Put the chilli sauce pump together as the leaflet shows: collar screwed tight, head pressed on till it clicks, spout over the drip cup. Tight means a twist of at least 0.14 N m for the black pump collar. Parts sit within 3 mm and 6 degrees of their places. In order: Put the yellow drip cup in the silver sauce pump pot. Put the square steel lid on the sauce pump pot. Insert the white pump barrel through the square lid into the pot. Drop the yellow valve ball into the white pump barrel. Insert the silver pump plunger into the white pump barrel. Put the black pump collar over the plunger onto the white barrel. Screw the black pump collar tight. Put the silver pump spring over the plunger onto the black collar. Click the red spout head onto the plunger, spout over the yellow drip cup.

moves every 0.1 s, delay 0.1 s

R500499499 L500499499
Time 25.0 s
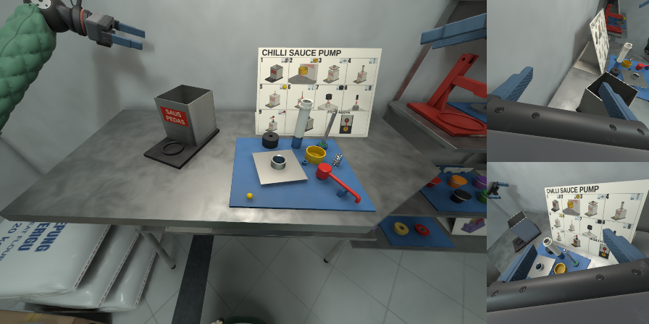C542 R597510367439540568578516560110e677596285 L419517426590532530528513405110e328569313

B496500500
B485500500
B471500500
B458500500
B448500500
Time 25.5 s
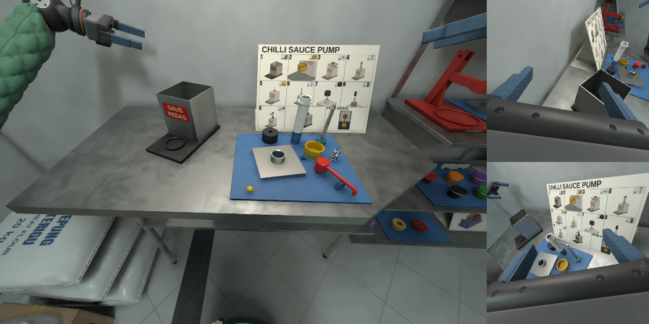C542 R597510366439540568578517560110e677596284 L419517425590532530527513405110e327568311

L500497497 B443500500
B442500500
B444500500
B451500500
B461500500
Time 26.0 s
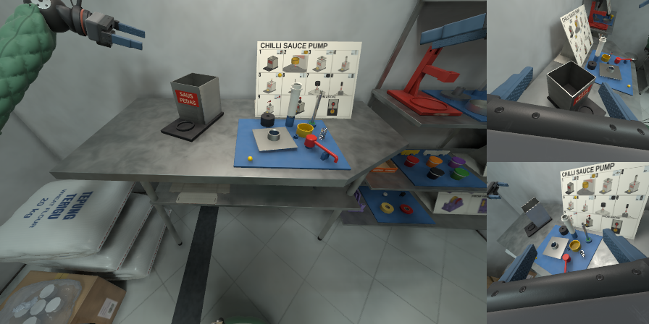C542 R597510367439540568578516560110e677596286 L419517426590532530528513405110e328569314

B475500500
hold
hold
hold
hold
